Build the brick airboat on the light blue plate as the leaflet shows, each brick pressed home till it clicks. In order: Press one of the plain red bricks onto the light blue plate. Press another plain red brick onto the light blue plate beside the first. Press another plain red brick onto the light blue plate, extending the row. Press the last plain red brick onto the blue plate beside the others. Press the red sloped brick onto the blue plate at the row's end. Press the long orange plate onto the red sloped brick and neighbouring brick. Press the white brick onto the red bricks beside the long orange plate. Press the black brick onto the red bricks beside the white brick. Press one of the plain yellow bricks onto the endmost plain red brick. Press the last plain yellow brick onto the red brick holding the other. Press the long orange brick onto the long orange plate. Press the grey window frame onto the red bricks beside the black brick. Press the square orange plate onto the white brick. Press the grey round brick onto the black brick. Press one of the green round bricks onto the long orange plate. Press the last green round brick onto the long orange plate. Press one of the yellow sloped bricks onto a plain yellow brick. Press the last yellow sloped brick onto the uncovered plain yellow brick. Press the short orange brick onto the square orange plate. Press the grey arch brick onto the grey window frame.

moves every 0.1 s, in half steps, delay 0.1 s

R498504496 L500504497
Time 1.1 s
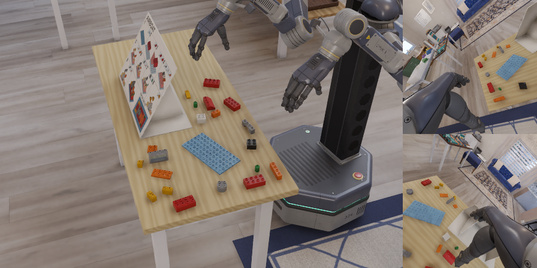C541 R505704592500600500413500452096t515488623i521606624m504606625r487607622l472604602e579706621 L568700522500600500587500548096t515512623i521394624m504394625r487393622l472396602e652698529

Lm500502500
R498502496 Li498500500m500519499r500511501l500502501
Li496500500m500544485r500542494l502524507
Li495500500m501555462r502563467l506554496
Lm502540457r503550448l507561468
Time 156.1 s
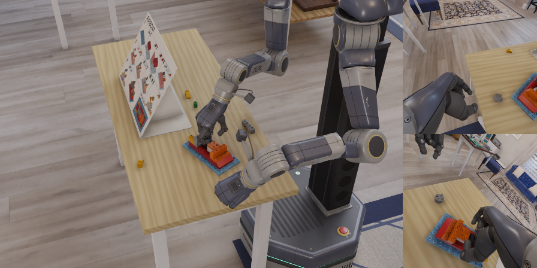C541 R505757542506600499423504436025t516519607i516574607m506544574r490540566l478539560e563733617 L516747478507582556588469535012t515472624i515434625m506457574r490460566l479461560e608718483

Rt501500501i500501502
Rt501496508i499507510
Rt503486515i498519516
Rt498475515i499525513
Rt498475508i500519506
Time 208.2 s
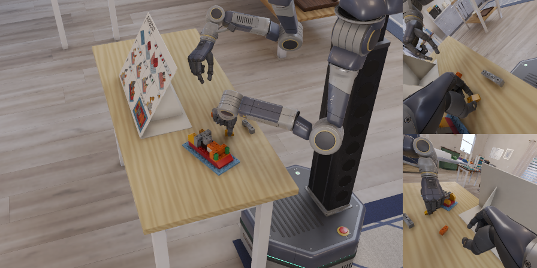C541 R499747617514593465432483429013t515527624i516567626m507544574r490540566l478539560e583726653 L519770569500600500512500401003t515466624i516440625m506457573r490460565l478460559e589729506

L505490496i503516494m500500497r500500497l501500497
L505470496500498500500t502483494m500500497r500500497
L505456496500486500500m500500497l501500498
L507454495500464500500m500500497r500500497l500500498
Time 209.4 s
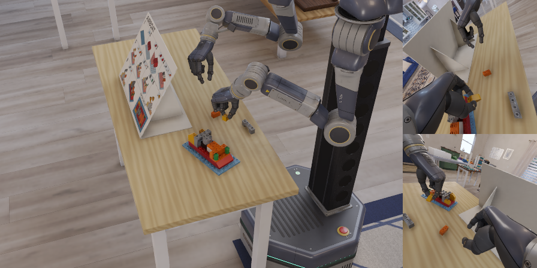C541 R499748617514593465432483429013t515527624i516567626m507544574r490540566l478539560e583726653 L516750568501600500585499447002t516466624i516441625m507456564r490459557l478459552e603733522

L483500486500444500500
L481504485500444500500m500499499r499499499
L479506484500442500500
L479504484500442500500
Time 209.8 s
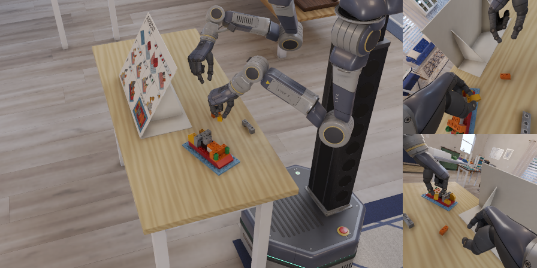C541 R499747617514593465432483429013t515527624i516567626m507544574r490540566l478539560e583726653 L510750566501600500599499487003t516466624i516441625m507455563r490458556l478458551e597733519

L478504486500442500500
L476504485500442500500
L474502486499442502500
L472502485502442501500
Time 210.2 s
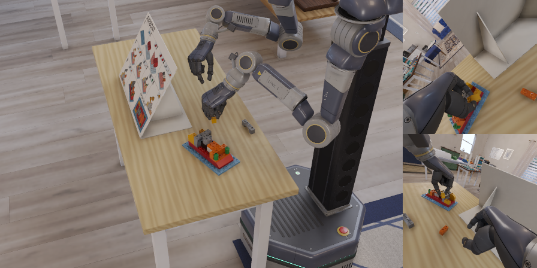C541 R499747617514593465432483429013t515527624i516567626m507544574r490540566l478539560e583726653 L504750564500600499595500530003t516466624i516441625m507455562r490458556l478458551e584730517

L472508485502446501500
L473516483500450500500e409464525
L480516487500462500500
L491508491500482500500
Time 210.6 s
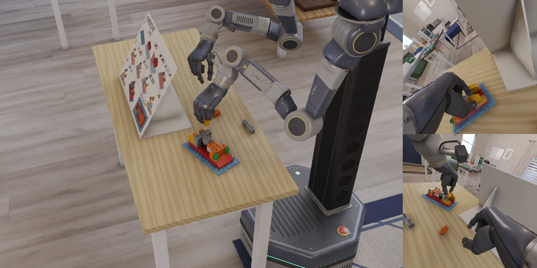C541 R499747617514593465432483429013t515527624i516567626m507544574r490540566l478539560e583726653 L498751561500600500578500562003t516466624i516441625m507455562r490458556l478458551e572726519

hold
L506504494500500500500
hold
L505512496500498500500
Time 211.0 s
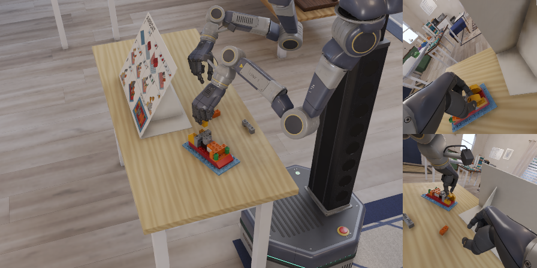C541 R499747617514593465432483429013t515527624i516567626m507544574r490540566l478539560e583726653 L497751561500600500577500564003t516466624i516441625m507455562r490458556l478458551e572726519

L503522495499496502500
L505530496499496502500
L505530496t503484495l500500499
L506524494
